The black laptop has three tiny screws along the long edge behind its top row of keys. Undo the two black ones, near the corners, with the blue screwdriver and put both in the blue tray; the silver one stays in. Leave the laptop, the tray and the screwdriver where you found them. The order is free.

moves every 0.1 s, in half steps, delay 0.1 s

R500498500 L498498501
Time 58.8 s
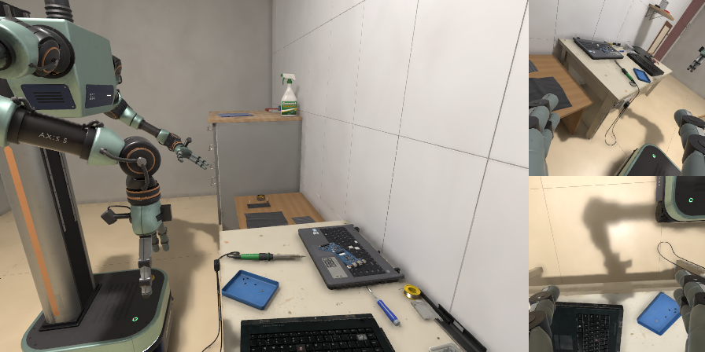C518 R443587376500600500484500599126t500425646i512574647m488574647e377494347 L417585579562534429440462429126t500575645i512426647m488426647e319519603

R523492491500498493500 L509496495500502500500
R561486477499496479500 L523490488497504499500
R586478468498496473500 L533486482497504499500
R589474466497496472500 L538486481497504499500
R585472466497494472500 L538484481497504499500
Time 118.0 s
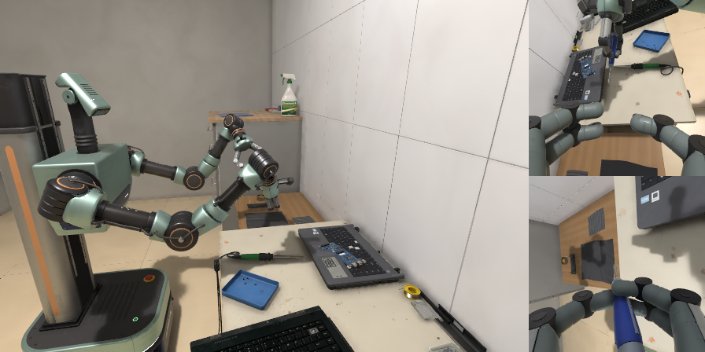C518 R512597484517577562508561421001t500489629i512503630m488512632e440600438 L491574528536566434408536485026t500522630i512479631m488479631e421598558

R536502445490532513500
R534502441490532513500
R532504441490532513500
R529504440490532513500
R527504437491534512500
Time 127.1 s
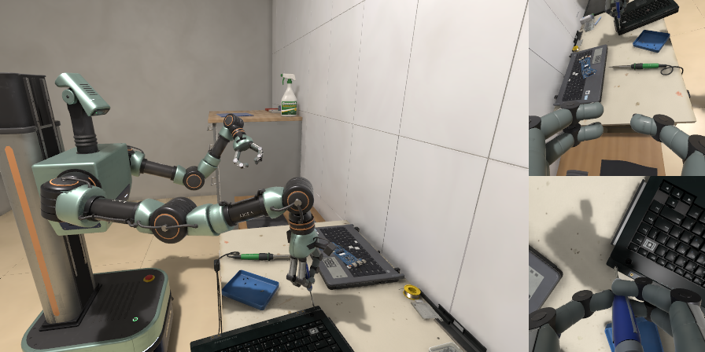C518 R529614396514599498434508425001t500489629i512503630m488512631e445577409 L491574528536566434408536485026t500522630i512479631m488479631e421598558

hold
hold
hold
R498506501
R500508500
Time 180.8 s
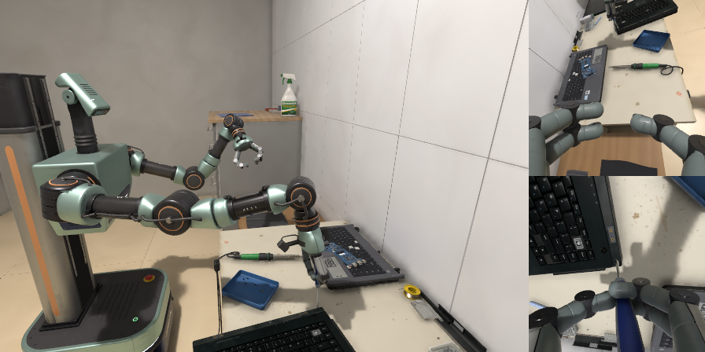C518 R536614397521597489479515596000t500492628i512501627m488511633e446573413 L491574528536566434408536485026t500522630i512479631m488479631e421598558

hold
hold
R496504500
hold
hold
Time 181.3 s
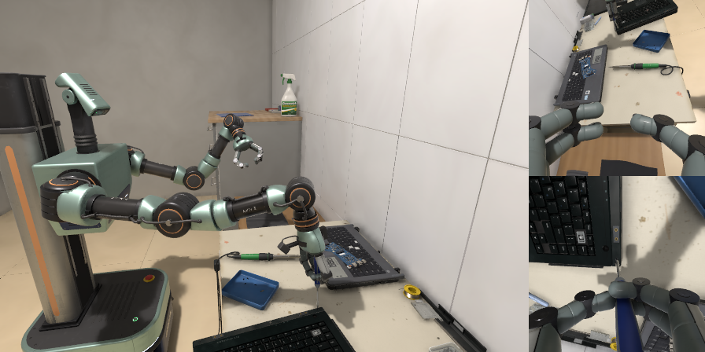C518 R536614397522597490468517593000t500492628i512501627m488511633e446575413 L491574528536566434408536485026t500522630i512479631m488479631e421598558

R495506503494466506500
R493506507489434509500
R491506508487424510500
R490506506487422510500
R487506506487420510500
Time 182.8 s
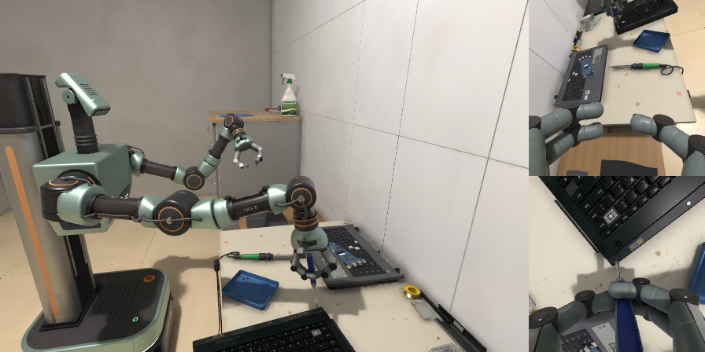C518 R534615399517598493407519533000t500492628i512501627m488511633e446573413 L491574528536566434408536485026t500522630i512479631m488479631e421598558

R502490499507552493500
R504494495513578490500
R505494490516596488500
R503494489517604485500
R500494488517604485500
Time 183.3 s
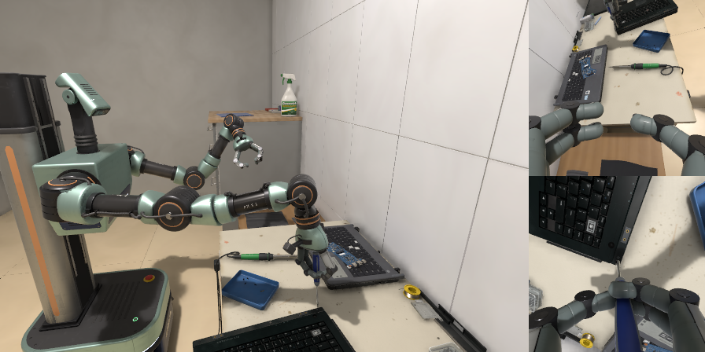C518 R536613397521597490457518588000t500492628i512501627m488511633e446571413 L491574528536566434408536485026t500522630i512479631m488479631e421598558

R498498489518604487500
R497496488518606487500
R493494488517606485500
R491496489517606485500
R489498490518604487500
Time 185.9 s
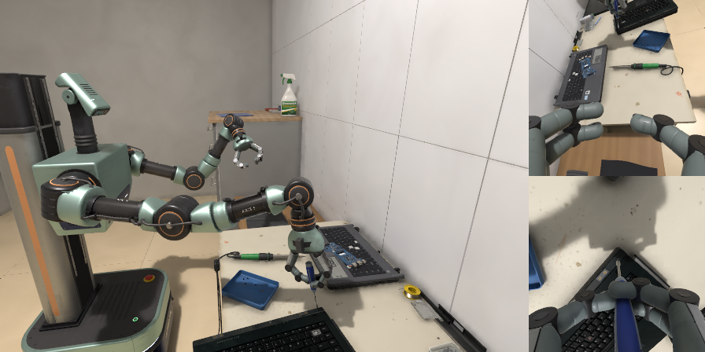C518 R530615393513597482587480455000t500492628i512501627m488511633e446577413 L491574528536566434408536485026t500522630i512479631m488479631e421598558

R498498501
hold
hold
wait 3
R497502499
R496506498500496500500
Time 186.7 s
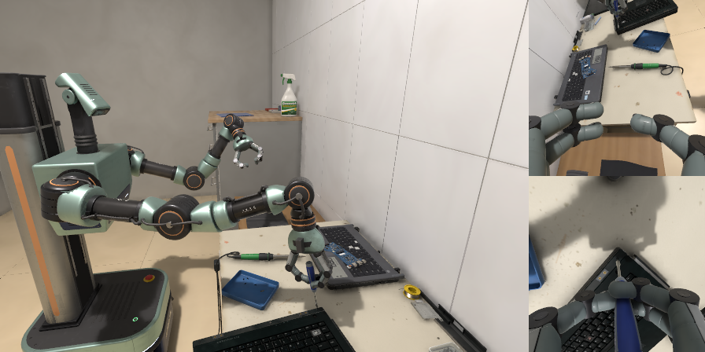C518 R530615393513597482587480455000t500492628i512501627m488511633e446576413 L491574528536566434408536485026t500522630i512479631m488479631e421598558

R499506498497478502500
R502504496494456506500
R504504500489436509500
R507504500486418511500
R508504502484412512500
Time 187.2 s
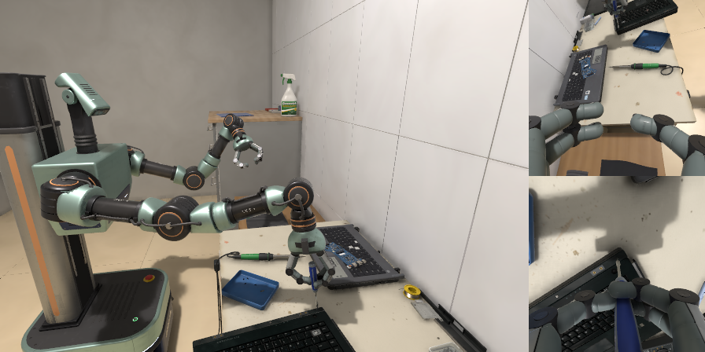C518 R531615393515597481598483491000t500492628i512501627m488511633e446577413 L491574528536566434408536485026t500522630i512479631m488479631e421598558

R507500500487412513500
R507500503487410513500
R506502506486412511500
R505502509486412511500
R504504510486414511500
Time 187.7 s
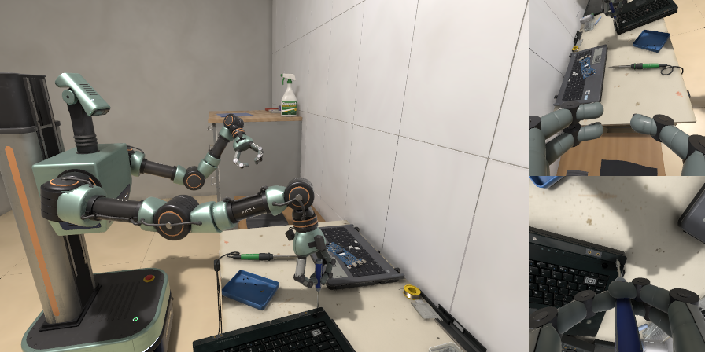C518 R534614394520596483574497567000t500492628i512501627m488511633e446577413 L491574528536566434408536485026t500522630i512479631m488479631e421598558

R502504508487426510500
R500504504491442508500
R499502506494466506500
R497502502
hold
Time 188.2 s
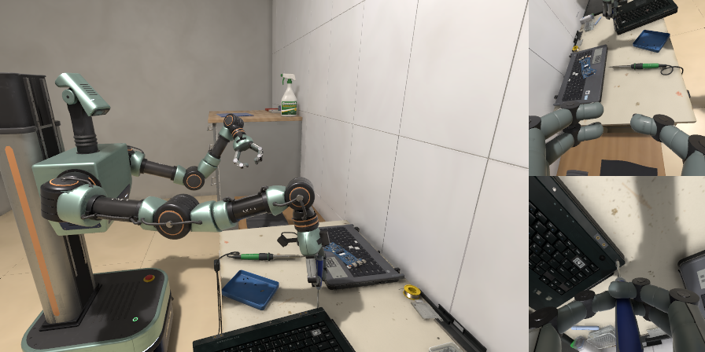C518 R536614395521597485531508595000t500492628i512501627m488511633e446576414 L491574528536566434408536485026t500522630i512479631m488479631e421598558

hold
R497500499
R497496499
R496490500
R496482500
R496472500
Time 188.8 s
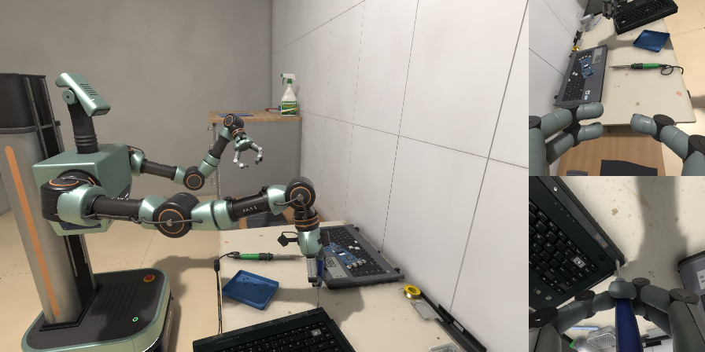C518 R536614395521597485531508595000t500492628i512501627m488511633e446575414 L491574528536566434408536485026t500522630i512479631m488479631e421598558

R496468500
R496476500
hold
hold
hold
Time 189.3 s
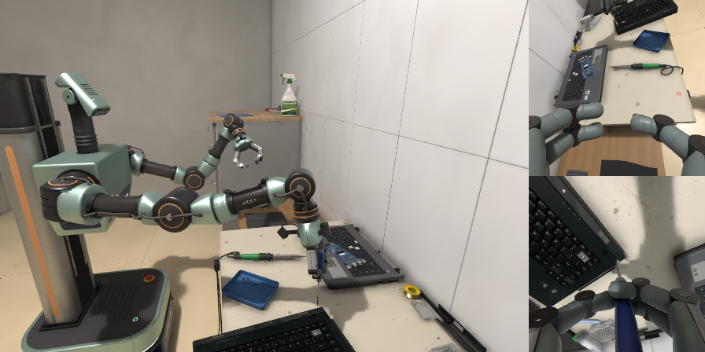C518 R535609395521597485531508595000t500492628i512501627m488511633e446571414 L491574528536566434408536485026t500522630i512479631m488479631e421598558

R489496505500500496500
R476496507502498492500
R471498506502498492500
R464494510503498489500
R457494515503498486500
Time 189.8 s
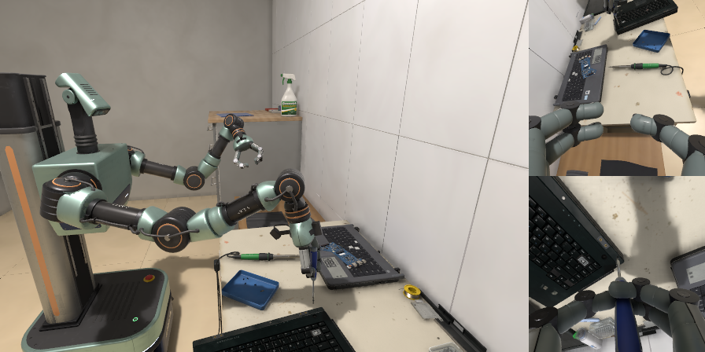C518 R530608397528595486531505595000t500492628i512501627m488511633e443589411 L491574528536566434408536485026t500522630i512479631m488479631e421598558

R451496516502498485500
R444496516504496483500
R433496520505496481500
R425496523505496478500
R417500530504496476500
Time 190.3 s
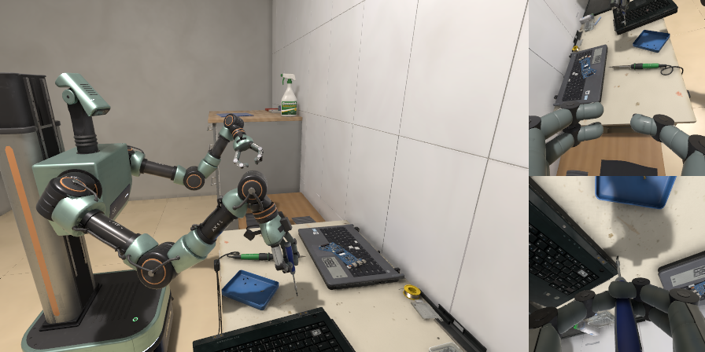C518 R517608402543590489528498596000t500492628i512501627m488511633e435606405 L491574528536566434408536485026t500522630i512479631m488479631e421598558

R412504533504494476500
R412506533505494478500
R414510532506496480500
R418512531506496482500
R426512532503496486500
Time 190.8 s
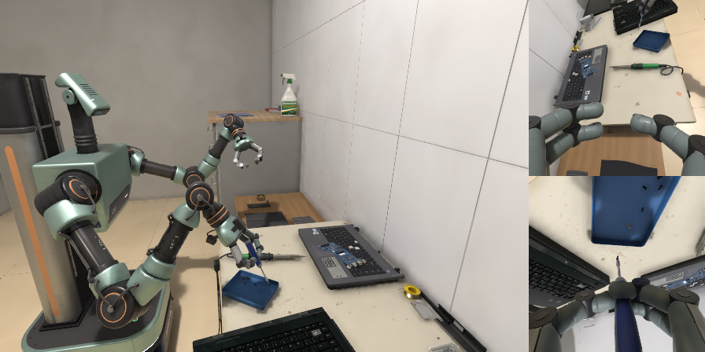C518 R492610412563578495522489597000t500492628i512501627m488511633e411624387 L491574528536566434408536485026t500522630i512479631m488479631e421598558

R436512530503498489500
R448512523504498491500
R463514516
R477518509
R488524507500500500500
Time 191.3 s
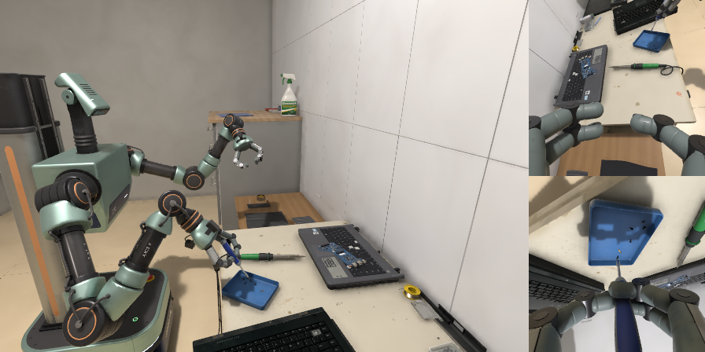C518 R480614417568573497520486597000t500492628i512501627m488511633e400628381 L491574528536566434408536485026t500522630i512479631m488479631e421598558

R497528502
R498526501
R500520500
R499510498
R497502499
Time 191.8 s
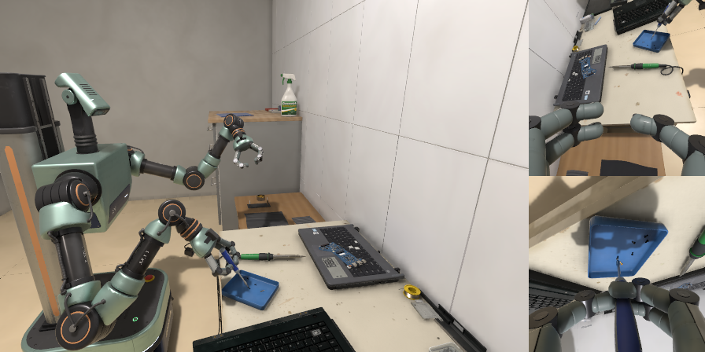C518 R480620418568573497520486597000t500492628i512501627m488511633e395631382 L491574528536566434408536485026t500522630i512479631m488479631e421598558

hold
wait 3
R500498500
hold
R500496500
R500496500
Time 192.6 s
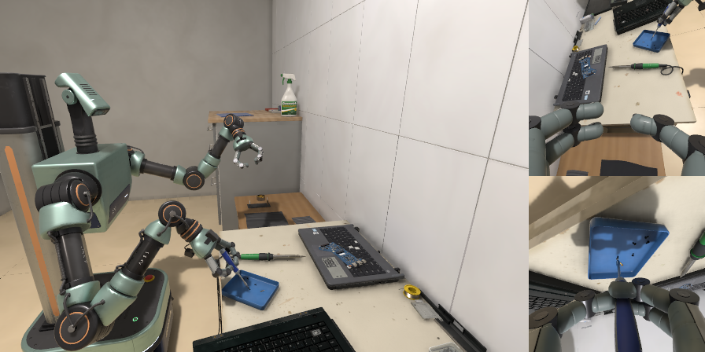C518 R480620418568573497520486597000t500492628i512501627m488511633e395631382 L491574528536566434408536485026t500522630i512479631m488479631e421598558

hold
hold
R498500501
R498504501
R497508499
R494508499
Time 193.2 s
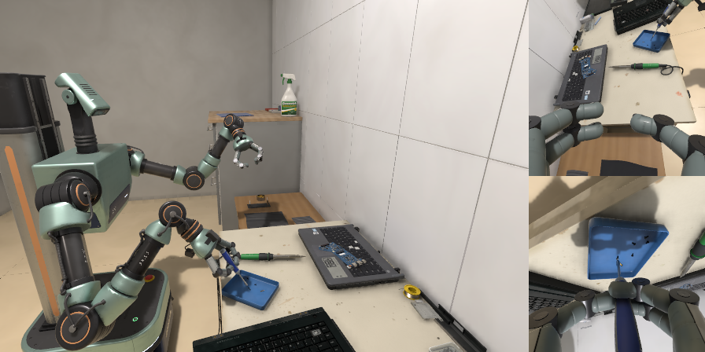C518 R480621418568573497520486597000t500492628i512501627m488511633e395631382 L491574528536566434408536485026t500522630i512479631m488479631e421598558

R490504499
R488504500
R488504500
R488502500
R488502500
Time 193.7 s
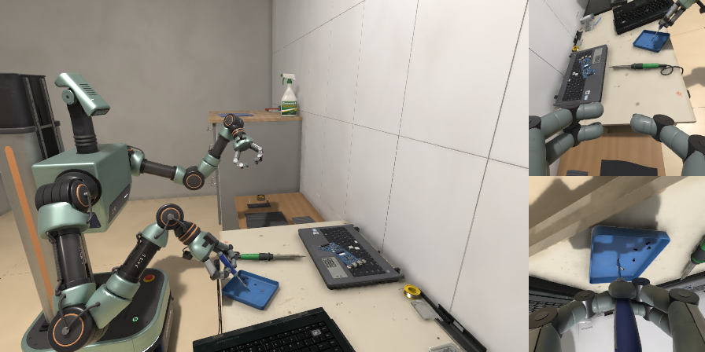C518 R478623418569573497520486597000t500492628i512500627m488511633e391631380 L491574528536566434408536485026t500522630i512479631m488479631e421598558

R488500500
hold
hold
hold
L498496501
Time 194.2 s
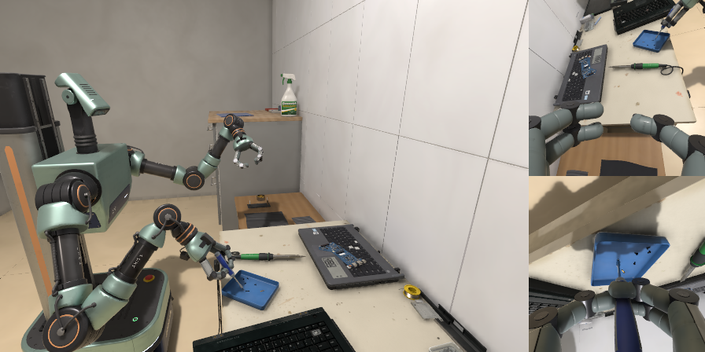C518 R476623418568573497520486597000t500492628i512500627m488511633e391630379 L491574528536566434408536485026t500522630i512479631m488479631e421598558

R497492499 L498492501
R497484499e499484498 L498484501e500486500
R498474501e498474501 L497474499e499476498
R498466501e498468504 L497466499e499468498
R498460501e499464503 L498462501e500462500
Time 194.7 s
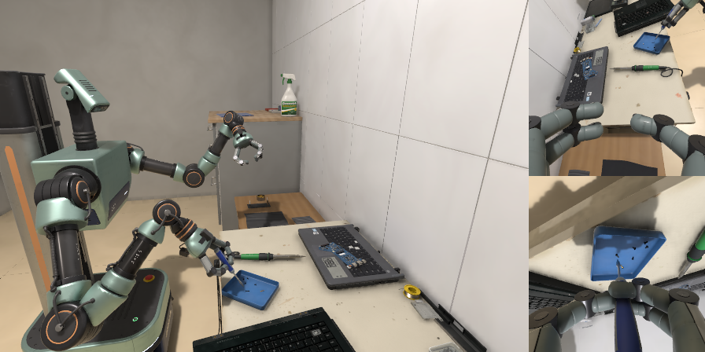C518 R476618418568573497520486597000t500492628i512500627m488511633e391625379 L491569528536566434408536485026t500522630i512479631m488479631e421593558

R500452500e503458501 L498454501e500456500
R499446498e507454500 L498446501e503450501
R497448499e507456500 L498448501e503452501
R498450501e506458501 L498452501e503454501
R498452501e502458503 L498454501e500456500
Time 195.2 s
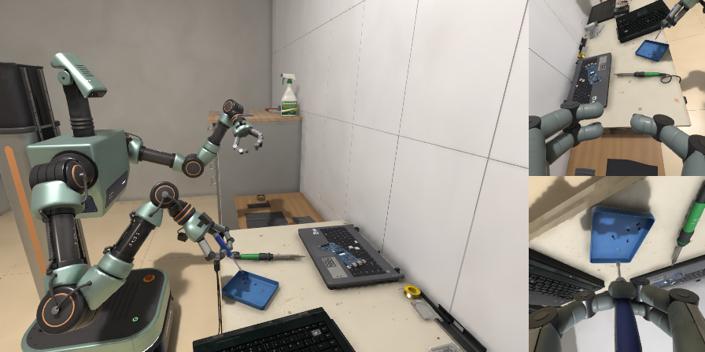C518 R476606418568573497520486597000t500492628i512500627m488511633e392616378 L491558528536566434408536485026t500522630i512479631m488479631e421583558

R497456499e499458503 L497454499e500456500
R497456499e501460502 L497456499e500458500
R500456500e501460502 L498456501e500458500
R500456500e501460502 L498456501e500458500
R498458501e499462503 L498458501e500460500
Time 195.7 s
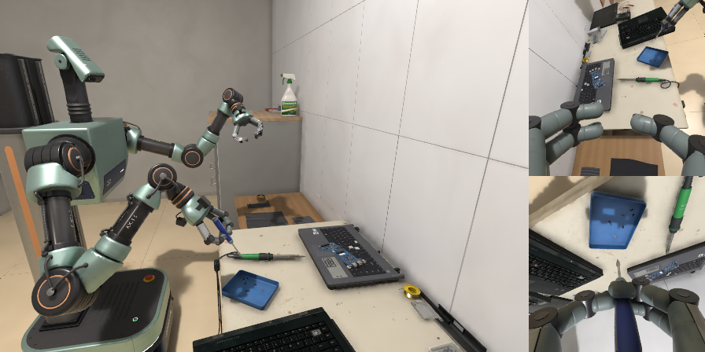C518 R476595418568573497520486597000t500492628i512500627m488511633e392604378 L491546528536566434408536485026t500522630i512479631m488479631e421571558

R497458499e499462503 L497460499e500462500
R497458499e498460501 L498460501e500462500
R497456499e501460502 L497456502e500458500
R498456501e499460503 L497456502e500458500
R498456501e499460503 L497456499e500458500
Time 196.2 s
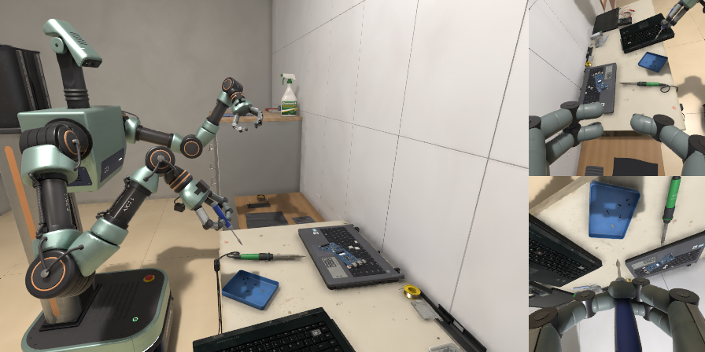C518 R476584418568573497520486597000t500492628i512500627m488511633e392593378 L491535528536566434408536485026t500522630i512479631m488479631e421560558

R498456501e501458502 L498456501e500456500
R498456501e499460503 L498456501e500458500
R497454499e502458503 L498454501e500456500
R497454499e501458502 L497454499e500456500
R498456501e499460503 L497456499e500458500
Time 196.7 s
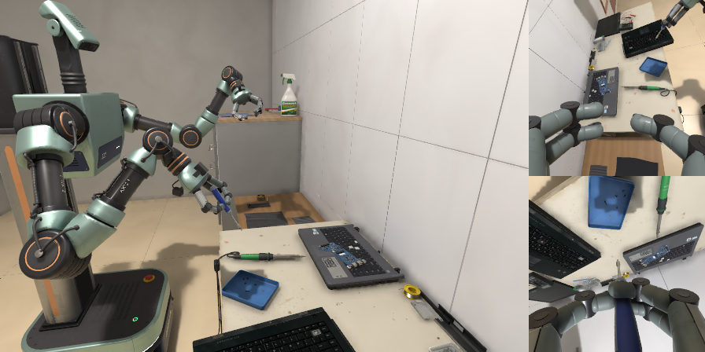C518 R476571418568573497520486597000t500492628i512500627m488511633e392579378 L491522528536566434408536485026t500522630i512479631m488479631e421546558

R498456501e502460503 L498456501e500458500
R498454501e501460502 L498456501e500456500
R497456499e501458502 L497456502e500458500
R497458499e501460502 L496458500e500460500
R500456500e501460502 L498456501e500458500
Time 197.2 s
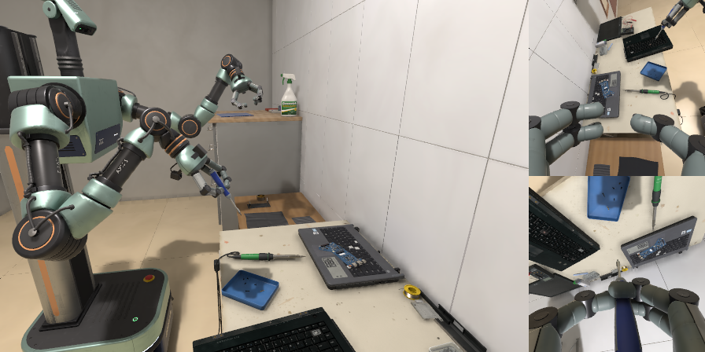C518 R476560418568573497520486597000t500492628i512500627m488511633e392568378 L491511528536566434408536485026t500522630i512479631m488479631e421535558

R498462501e498462504 L498462501e499462498
R498470501e490466504 L498470501e497468499
R497480499e493478504 L497480499e497480499
R497488499e499490503 L497488499
L498496501
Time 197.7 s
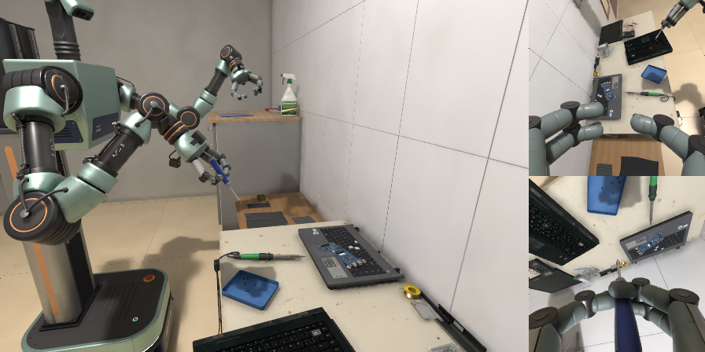C518 R476553418568573497520486597000t500492628i512500627m488511633e390560378 L491504528536566434408536485026t500522630i512479631m488479631e421528558

hold
hold
hold
R503512493516520507500t500510493i500496497m500485491
R508532483533538512500t500514491i500493496m500482489
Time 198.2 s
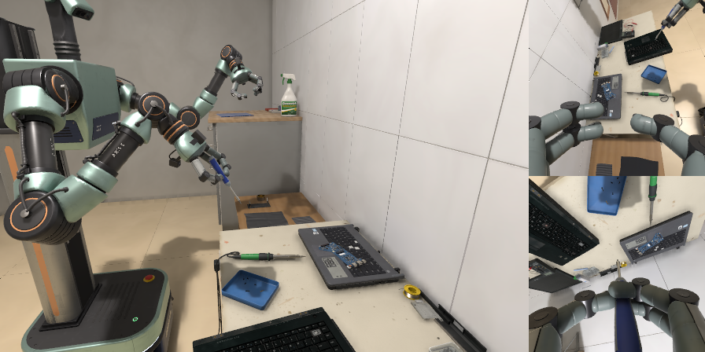C518 R476555417567575496525482595000t500492628i512500627m488511633e391561379 L491504528536566434408536485026t500522630i512479631m488479631e421528558

R511540479540548515500t500514490i500493495m500481488
R509540476538550516500t500515490i500492495
R506536480536550516500
R504536479534552514500
R501536478533554512500t500514490
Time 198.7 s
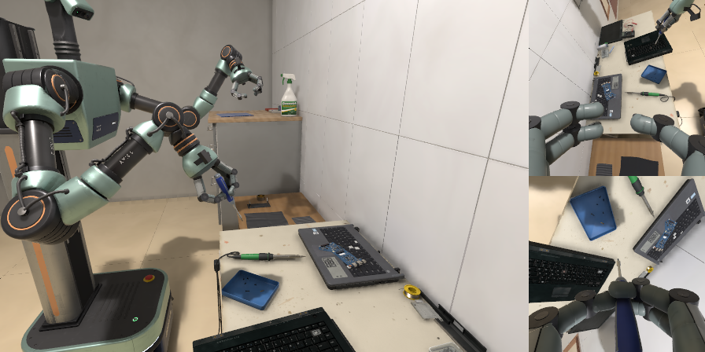C518 R479565412555584496564461567000t500492628i512501627m488511633e391559377 L491504528536566434408536485026t500522630i512479631m488479631e421528558

R501536476532554513500
R502534477530554514500
R501534476530556514500
R498534478529556513500
R497532476527558514500
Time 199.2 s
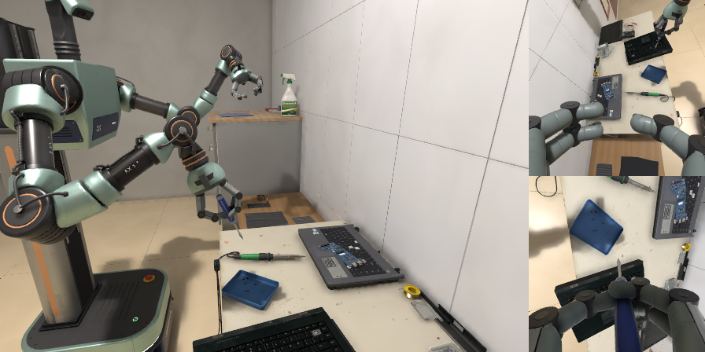C518 R479576406542591497590459513000t500492628i512500627m488511633e391557375 L491504528536566434408536485026t500522630i512479631m488479631e421528558

R496532474526560515500
R494532475525562513500
R494530475523560514500
R494528475521560515500
R493530476520564513500
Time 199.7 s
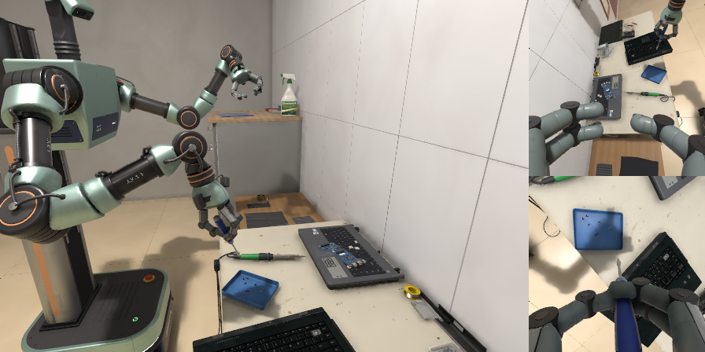C518 R478585399528596499585475454000t500492628i512500627m488511633e391556373 L491504528536566434408536485026t500522630i512479631m488479631e421528558

R493530476517564513500
R490528473518566515500
R490524473517566516500
R487526475516566514500
R488526477513564513500
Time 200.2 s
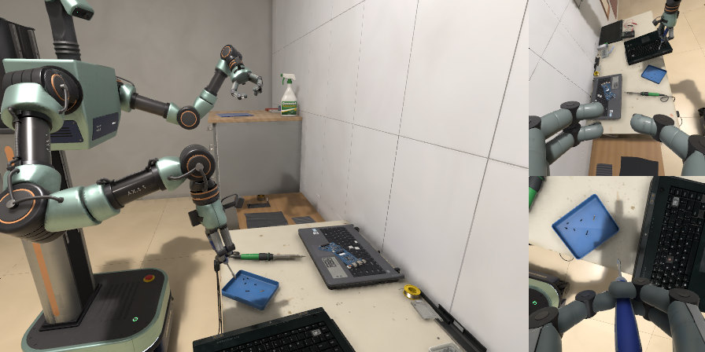C518 R475594392514599503539497408000t500492628i512500627m488511633e391554371 L491504528536566434408536485026t500522630i512479631m488479631e421528558

R489524474512566516500
R487522475512566516500
R484522474509566515500
R484522474508568516500
R485520476508568516500
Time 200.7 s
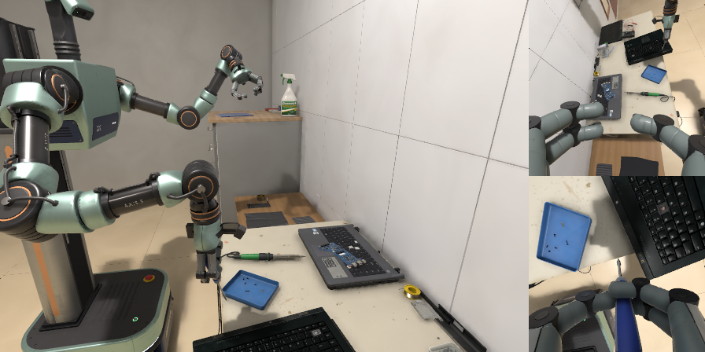C518 R472602385503600508478509403000t500492628i512500627m488511633e391552370 L491504528536566434408536485026t500522630i512479631m488479631e421528558

R484520474508568516500
R484518474506568517500
R484518474504568518500
R485516476504566518500
R484516477503568520500
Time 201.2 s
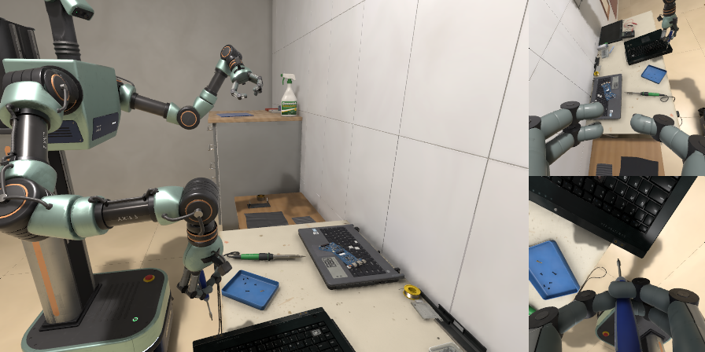C518 R468607379494599515428506431000t500492628i512500627m488511633e392551369 L491504528536566434408536485026t500522630i512479631m488479631e421528558

R486512481501558516500
R485508483501548513500
R490506487500536512500
R492504491501526509500
R495500496500514504500
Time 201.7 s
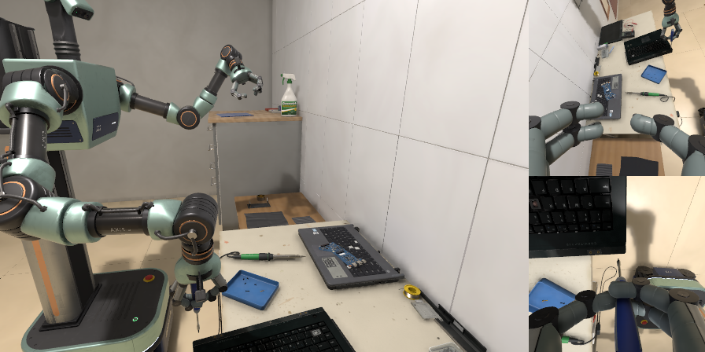C518 R465610374489597520404495471000t500492628i512500627m488511633e392550368 L491504528536566434408536485026t500522630i512479631m488479631e421528558

hold
hold
R504504495
R509510492
R507510496
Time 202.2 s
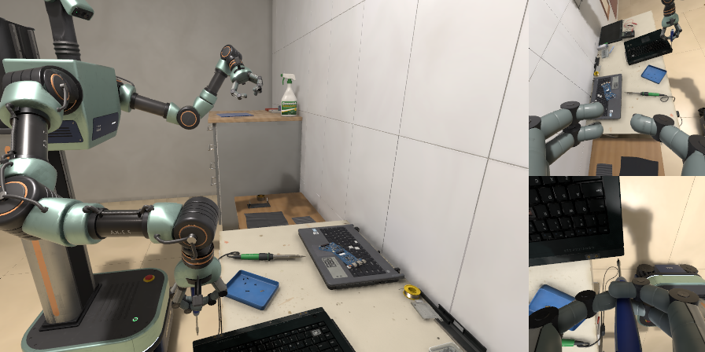C518 R465612373488597521403494475000t500492628i512500627m488511633e392550368 L491504528536566434408536485026t500522630i512479631m488479631e421528558

R500508500
hold
hold
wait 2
R500498500
hold
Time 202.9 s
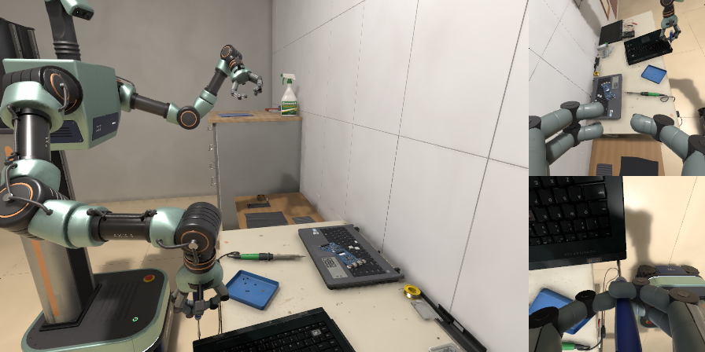C518 R466613372489597521403494475000t500492628i512500627m488511633e394551369 L491504528536566434408536485026t500522630i512479631m488479631e421528558

R498498501
R498502501
R498504501
R498504501
R498502501
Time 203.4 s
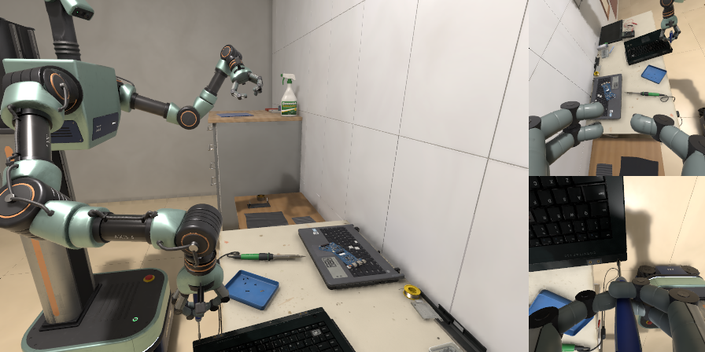C518 R466614372489597521403494475000t500492628i512500627m488511633e394551370 L491504528536566434408536485026t500522630i512479631m488479631e421528558

R498496501
hold
R498498501
hold
hold
hold
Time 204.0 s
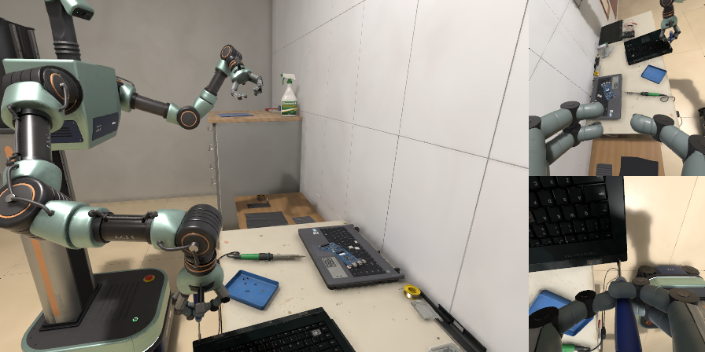C518 R466614372489597521403494475000t500492628i512500627m488511633e394551370 L491504528536566434408536485026t500522630i512479631m488479631e421528558

R497498502500498500500
R496498505500488500500
R496500505500478500500
R496500505499472498500
R498500504500472500500
R497500502500472500500
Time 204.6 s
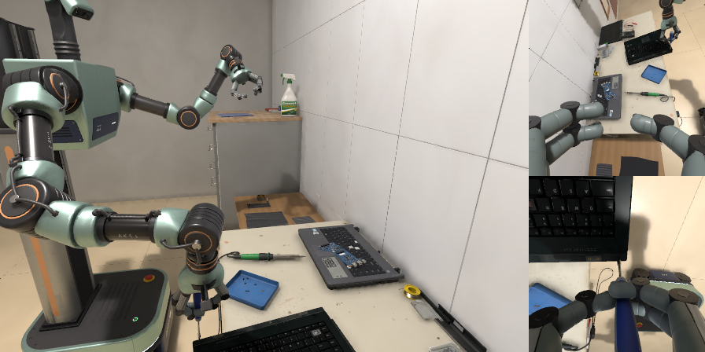C518 R466614373486597519408494461000t500492628i512500627m488511633e395552371 L491504528536566434408536485026t500522630i512479631m488479631e421528558

R497500502500474500500
hold
R498500501
hold
hold
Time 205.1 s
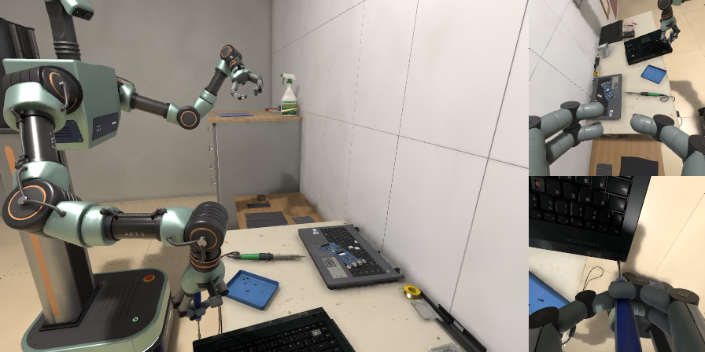C518 R466614373483597517416494446000t500492628i512500627m488511633e397553373 L491504528536566434408536485026t500522630i512479631m488479631e421528558

hold
R498502501500484500500
R497504502500468500500
R495506503500462500500
R497510502500464500500
R497512502500464500500
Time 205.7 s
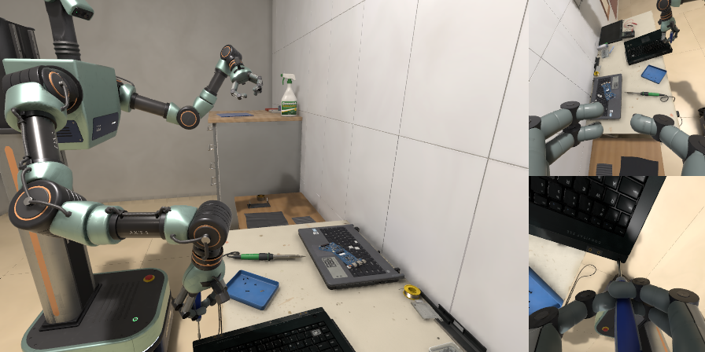C518 R465615373480597513427494432000t500492628i512500627m488511633e398554375 L491504529536566434408536485026t500522630i512479631m488479631e421528558

R494514501500462500500
R494516501500462500500
R496518500500464500500
R496518500500478500500
hold
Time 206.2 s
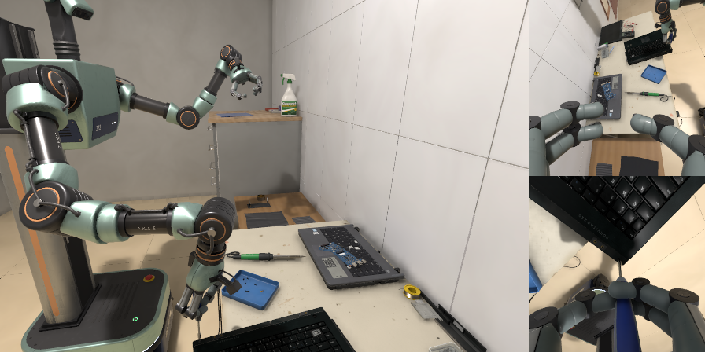C518 R465615374477597505456494411000t500492627i512500626m488511633e400556378 L490504529536566434408536485026t500522630i512479631m488479631e421528558

hold
R494518499500496500500
R496518500500482500500
R493520500502468499500
R493520500502462499500
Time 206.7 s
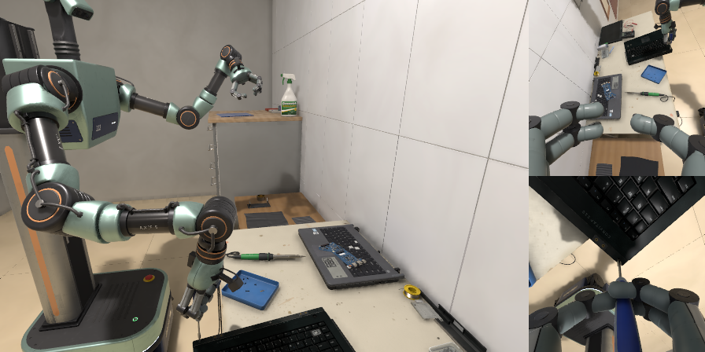C518 R465615374476597503462494408000t500492627i512500626m488511633e400556379 L490504529536566434408536485026t500522630i512479631m488479631e421528558

R493520500500460500500
R493520500500458500500
R493520500503460501500
R493522500503460501500
R492522498502458499500
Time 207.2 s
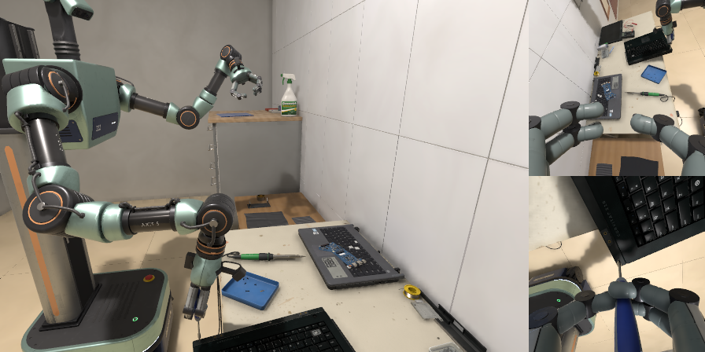C518 R464615374477597494500494400000t500492627i512500626m488511632e398558381 L490504529536566434408536485026t500522630i512479631m488479631e421528558

R492520498502458499500
R494520499501458502500
R494522499501460502500
R492522498502460499500
R492522498502458499500
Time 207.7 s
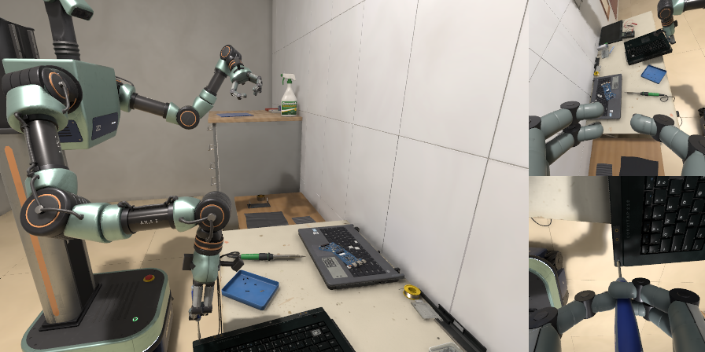C518 R464615374480597486533493406000t500492627i512500626m488511632e396560381 L490504529536566434408536485026t500522630i512479631m488479631e421528558

R493520497503458501500
R493522497503458501500
R493522497503460501500
R493522497503458501500
R493522497501462502500
